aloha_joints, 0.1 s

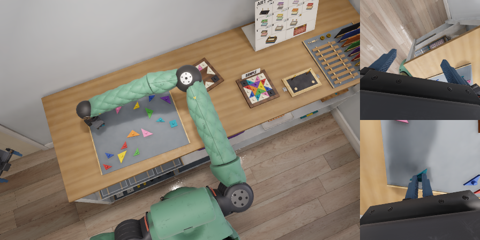R joints 112 3 -108 92 -68 73 -29, 684 248 857, 0 0 -100, -93 -36 0, 11. L joints 133 87 -105 110 -79 114 -107, 559 631 1045, 0 0 -100, 74 -67 0, 110. Torso joints 461. Camera 102 7 2222, 30 -12 -95, -38 -92 -1
[2.313, 1.517, -1.841, 1.913, -1.375, 1.995, -1.875, 1.00, 1.957, 0.046, -1.893, 1.604, -1.185, 1.269, -0.499, 0.10, 0.461]

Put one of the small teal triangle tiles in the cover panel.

[2.313, 1.518, -1.841, 1.912, -1.376, 1.995, -1.877, 1.00, 1.959, 0.141, -1.903, 1.673, -1.206, 1.271, -0.551, 0.00, 0.461]
